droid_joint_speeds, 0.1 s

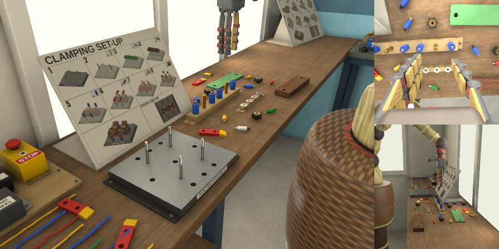R joints 23 19 20 89 0 52 -28, 586 -232 196, -1 0 -100, 10 -100 0, 55. Torso joints 259. Base. Camera 7 630 460, 59 -65 -49, -75 -67 -1

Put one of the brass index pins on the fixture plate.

[0.00, 0.21, 0.16, -0.01, 0.00, -0.36, 0.01, 0.79, 0.000, 0.000, 0.000, 0.00]
